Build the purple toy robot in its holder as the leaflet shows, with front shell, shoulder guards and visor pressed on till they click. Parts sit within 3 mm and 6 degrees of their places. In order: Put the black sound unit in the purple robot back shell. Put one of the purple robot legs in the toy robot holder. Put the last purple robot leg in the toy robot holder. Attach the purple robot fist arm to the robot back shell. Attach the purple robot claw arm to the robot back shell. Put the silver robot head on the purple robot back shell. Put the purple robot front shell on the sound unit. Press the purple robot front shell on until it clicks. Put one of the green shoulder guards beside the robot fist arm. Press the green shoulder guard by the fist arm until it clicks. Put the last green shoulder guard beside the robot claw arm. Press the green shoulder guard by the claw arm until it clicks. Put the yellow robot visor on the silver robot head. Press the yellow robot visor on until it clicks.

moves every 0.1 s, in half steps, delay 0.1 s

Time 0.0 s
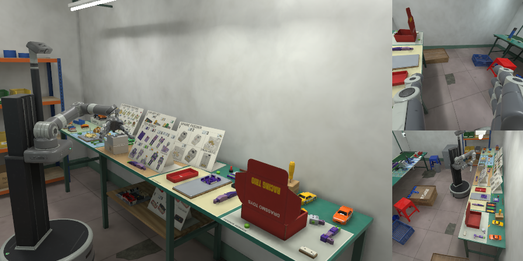C513 R382618692530539413407491464153t500408676i530590678m500590678r470590678e280600808

hold
R500494500
R500482500e500484500
R500468500e500466500
R500456500e500456500
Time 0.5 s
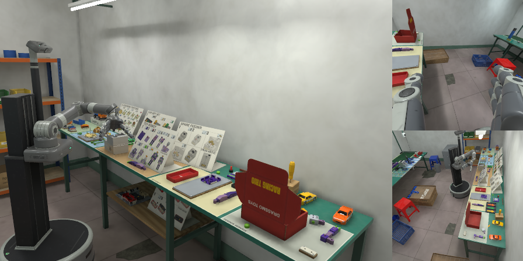C513 R382615692530539413407491464153t500408676i530590678m500590678r470590678e280598808

R500448500e500452498
R500452500e500456498
R500462498e500464500
R500468498e500468500
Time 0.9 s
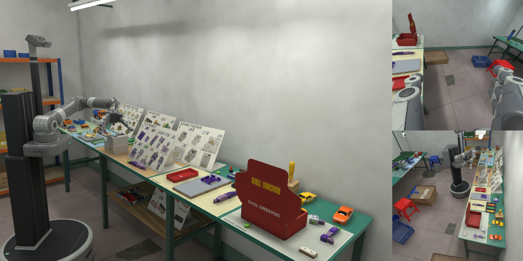C513 R382606692530539413407491464153t500408676i530590678m500590678r470590678e280588807

R500472500e500470500
R500470500e500470502
R500464500e500464502
R500466500e500460502
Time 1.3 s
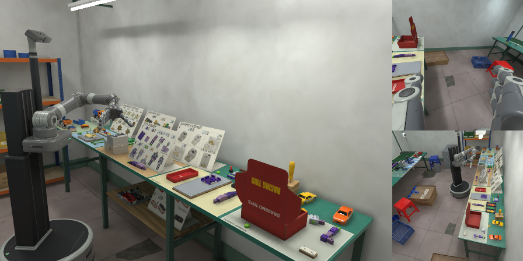C513 R382598692530539413407491464153t500408676i530590678m500590678r470590678e280581807

R500478500e500472500
hold
hold
hold
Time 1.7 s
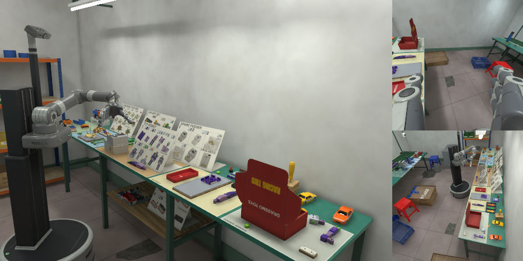C513 R382594692530539413407490464153t500408676i530590678m500590678r470590678e280576808

R500500498
R504502498500498504500
R508506501499498508500
R514508499501496510500
R518512499501494512500
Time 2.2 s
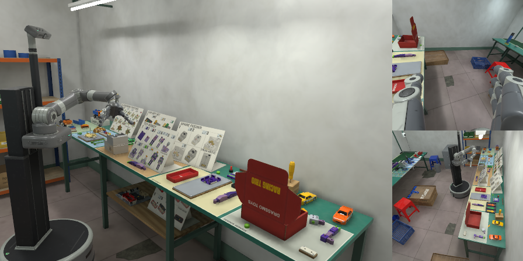C513 R383595692529540413408488463153t500408676i530590678m500590678r470590678e281575807

R522514500501494516500
R528516500500492520500
R532520501500488524500
R536522501502486526500
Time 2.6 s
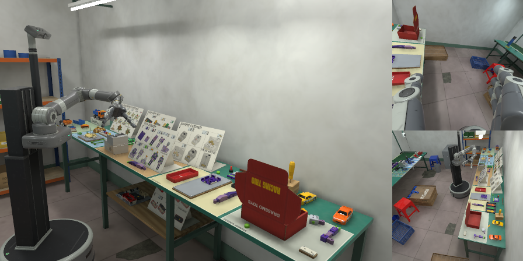C513 R388598692528544415412477459153t500408676i530590678m500590678r470590678e285570805

R542520503502484526500
R546520506502482526500
R548520508504480528500
R551516510504478530500
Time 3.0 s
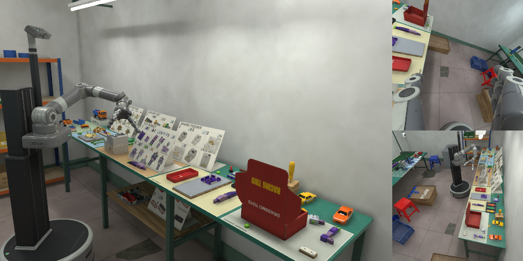C513 R397603693528550418424460449153t500408676i530590678m500590678r470590678e293562800

R557512511504474528500
R561508513506472529500
R561502517506470527500e532434446
R556498526508470523500e524434446
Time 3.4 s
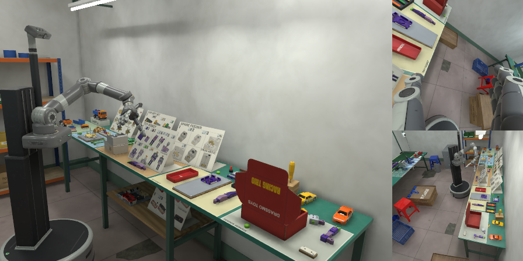C513 R410606696530559425446446435153t500408676i530590678m500590678r470590678e301551791

R547496542513474517500e514438449
R536496559517480511500e504440450
R528494572519482510500e496440450
R522486578521482508500e492442449
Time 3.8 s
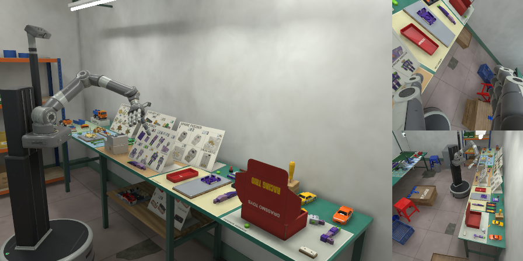C513 R420606703534568435466444424153t500408676i530590678m500590678r470590678e305538780

R520474582522480506500e488442447
R518464582522480506500e488444445
R512466573522482506500e491448441
R502488552523484508500e495452435
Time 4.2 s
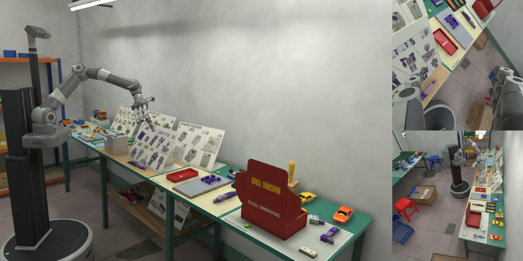C513 R425602721538579451481455413153t500408676i530590678m500590678r470590678e303526769

R492516527523488510500e503458432
R485528515523490510500e505464434
R483526515521488508500e501468436
R482516521519488508500e497470438
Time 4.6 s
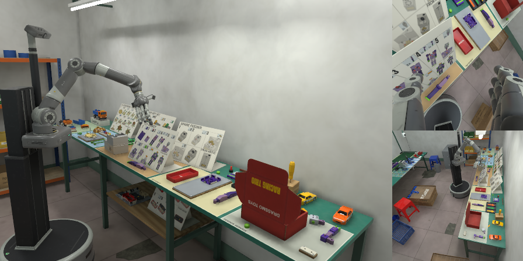C513 R424603732536589471495471404153t500408676i530590678m500590678r470590678e303517756

R482506523518488505500e495472441
R482498525518488503500e490474445
R484490527516488501500e486476449
R484484527514488499500e483478455
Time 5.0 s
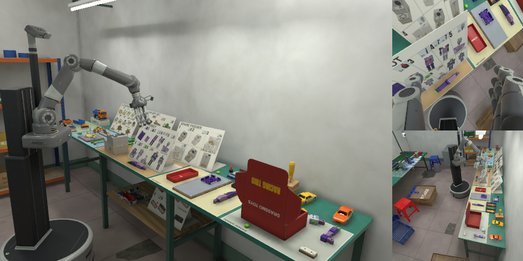C513 R420605738535593487505484401153t500408676i530590678m500590678r470590678e302511743

R484482527514488499500e481480458
R486478525512488497500e481484462
R486474523510490497500e481486466
R486474523508490497500e480486470
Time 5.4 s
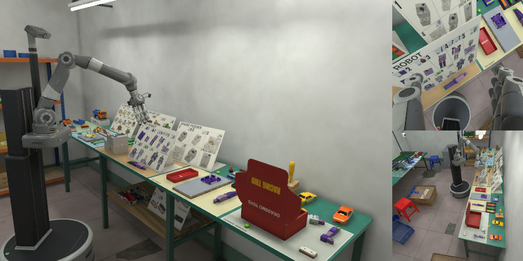C513 R417601744537593499514493401153t500408676i530590678m500590678r470590678e298506734

R488476521506490496500e482488475
R489478517506492496500e484490479
R489480515506494496500e483492483
R491482513504494498500e487494487
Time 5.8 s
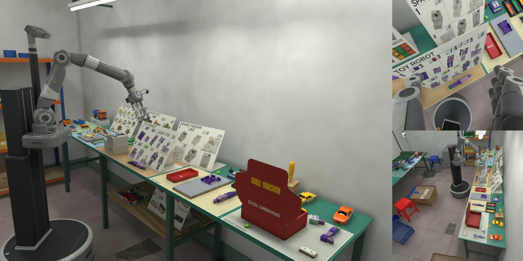C513 R414595749540592506520498402153t500408676i530590678m500590678r470590678e293504728

R493484510502494498500e491496489
R495488508e493496491
R498492504502498498500
R498496502
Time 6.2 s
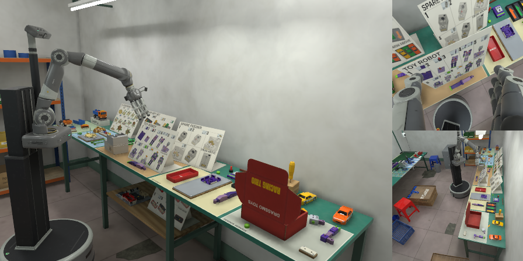C513 R412592751541591509524499403153t500408676i530590678m500590678r470590678e291503726

hold
R500500500
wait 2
Ri500502499r500502499
Ri500510495r500510495
Ri500520490r500520490
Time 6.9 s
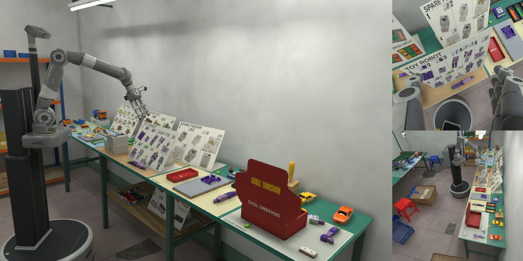C513 R412591752541591511525500403153t500408676i530591678m500590678r470590678e291502725

Ri500523487r500523487
R500500500i500524484r500524484
hold
Ri500510492r500510492
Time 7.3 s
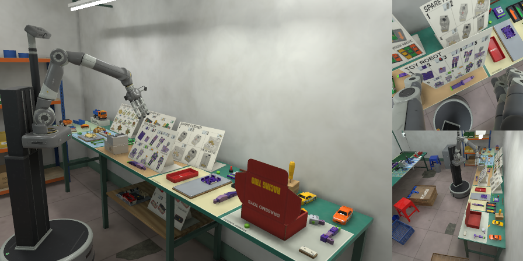C513 R412591752541591511525500403153t500407676i530614665m500590678r470614665e291502725

hold
hold
Rr500501499 B500500497
B500500488
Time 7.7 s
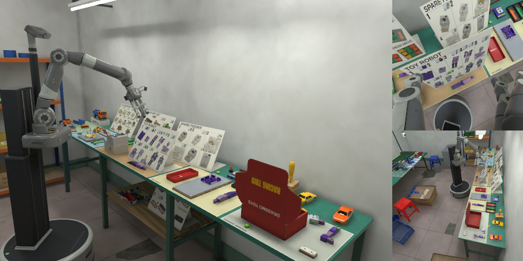C513 R412591752541591510525500403153t500407676i530624657m500590678r470624657e291502725

B500500473
R500500496 B500500459
B500500447
R500500496 B500500438
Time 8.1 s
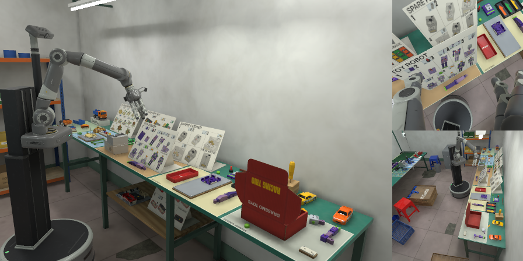C513 R415591736542591506515500401153t500407676i530624657m500590678r470624657e291502722

B500500432
B500500429
B500500430
B500500435
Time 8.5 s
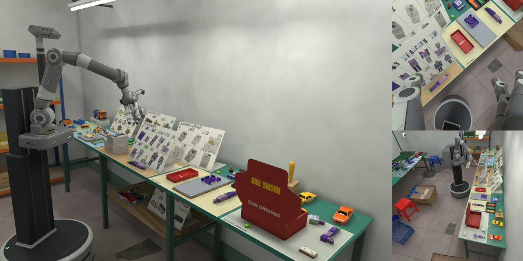C513 R416591700542591498494500400153t500407676i530624657m500590678r470625657e292502713

B500500442
B500500452
B500500464
R501498502 B500500478
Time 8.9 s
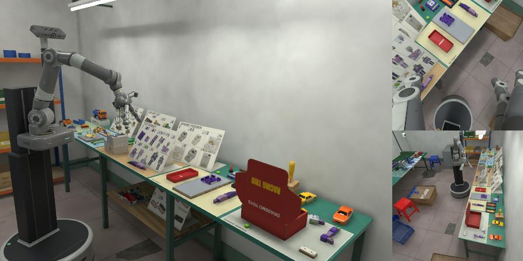C513 R411591672541591491478500402153t500407676i530624657m500590678r470625657e291502705

R502498504 B501500492
B505500500
B513500502
R502502499 B522500501
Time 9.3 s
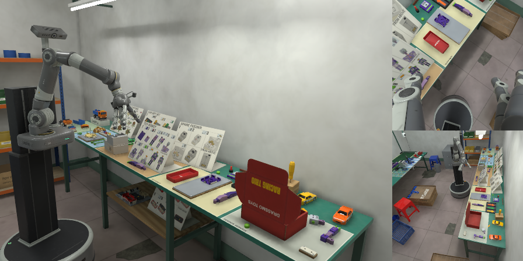C513 R411591668541590490475500403153t500407676i530624657m500590678r470625657e291502703

B530500500
B537500500
B543500500
B550500500
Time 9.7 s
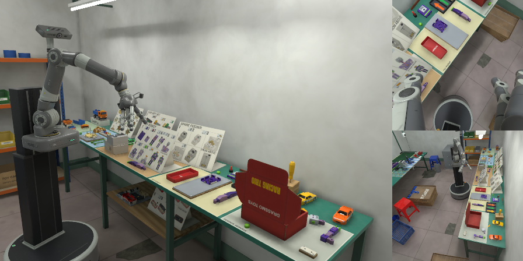C513 R424591661541590489475500403153t500407676i530624657m500590678r470625657e302502697

B556500500
B560500500
B563500500
B567500500
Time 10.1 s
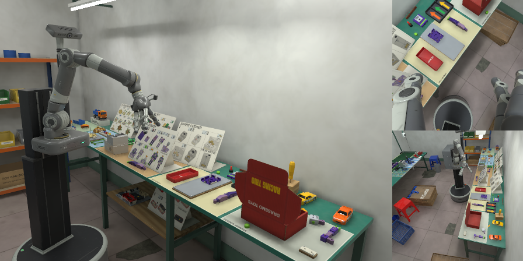C513 R446591648541591490475500403153t500407676i530624657m500590678r470625657e323502685

B569500500
B569500500
B569500500
B568500500
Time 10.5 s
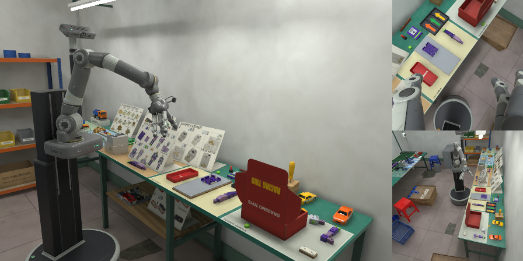C513 R473591633541591490475500403153t500407676i530624657m500590678r470625657e350502670

B566500500
B563500500
B559500500
B554500500
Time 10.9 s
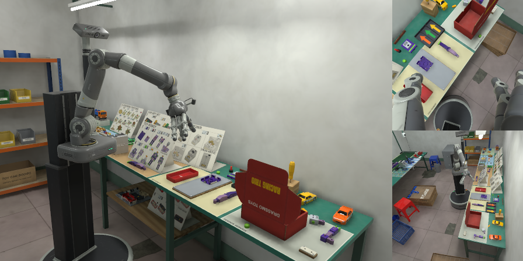C513 R498591619541591490475500403153t500407676i530624657m500590678r470625657e375502656

B548500500
B541500500
B534500500
B527500500
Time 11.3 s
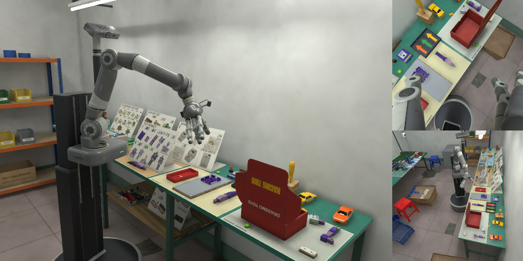C513 R516591609541591490475500403153t500407676i530624657m500590678r470625657e394502645

B519500499
B511500499
B504500502
B500500512
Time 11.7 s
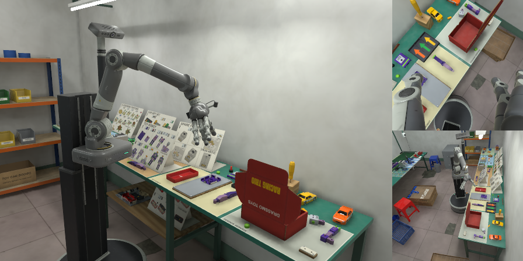C513 R522591605541591490475500403153t500407676i530624657m500590678r470625657e402502640

B499500527
B500500541
R501500504 B500500553
B500500562
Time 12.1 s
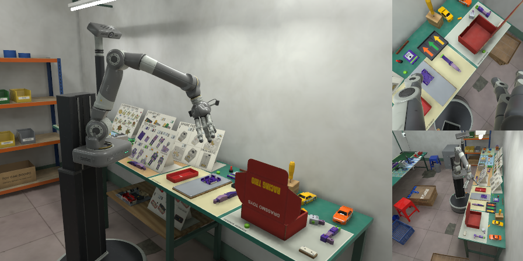C513 R525591621542591494484500401153t500407676i530624657m500590678r470625657e403502644

R499500503 B500500568
B500500570
R500500500 B500500569
B500500563
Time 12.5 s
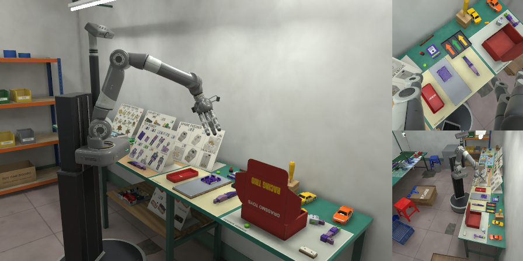C513 R528591652542591501503500400153t500407676i530624657m500590678r470625657e403502653

B500500555
B500500543
B500500530
R500500496 B500500514
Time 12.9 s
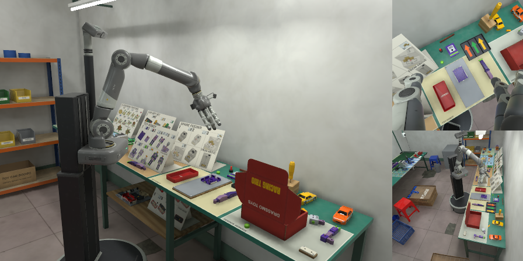C513 R525591681542591508520500402153t500407676i530624657m500590678r470625657e402502660

R500500494
hold
hold
hold
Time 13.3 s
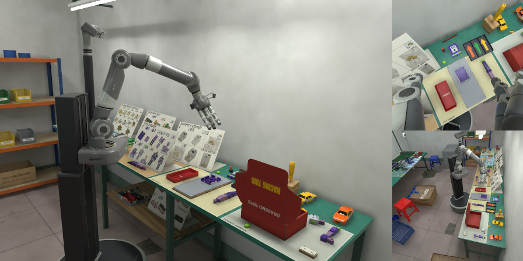C513 R525591685541591509522500402153t500407676i530624657m500590678r470625657e402502661

R502498502500496498500t500506500m500494500
R508500504500488496500t500512500m500488500
R521522515500478494500t500511500m500489500
R535548530502470492500t500510499m500490499
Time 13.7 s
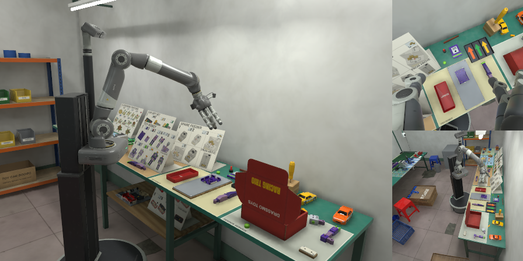C513 R526592685543590512528500404142t500416677i530624657m500581679r470625657e402502661

R546570536503468490500t500508499m500489499
R550580541503468490500t500507500m500489500
R552582543505470490500t500506500m500488500
R552584543506472490500t500507500m500487500
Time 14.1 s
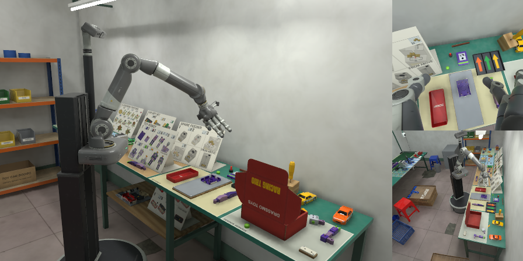C513 R536607694543587524551498414120t500425676i530624657m500568678r470625657e414507662

R550586543507472490500t500507500m500488500
R552584543505472490500t500508499m500488500
R552584541506472492500t500508499m500488500
R552586541506474492500t500509500m500488500
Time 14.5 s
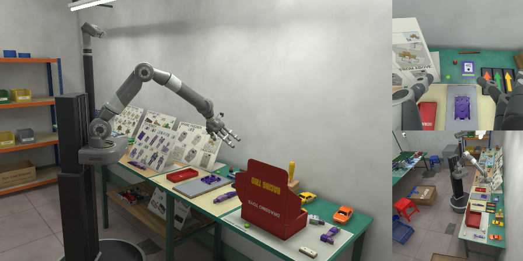C513 R547626704542584536568497427097t500433676i530624657m500553678r470625657e432518660

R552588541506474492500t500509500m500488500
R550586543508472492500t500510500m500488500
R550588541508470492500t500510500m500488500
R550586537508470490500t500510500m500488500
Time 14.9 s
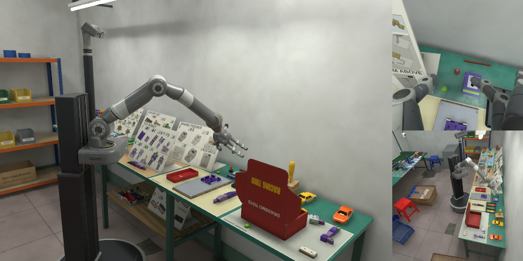C513 R558645713536580548582497443073t500443676i530624657m500539678r470625657e451536655

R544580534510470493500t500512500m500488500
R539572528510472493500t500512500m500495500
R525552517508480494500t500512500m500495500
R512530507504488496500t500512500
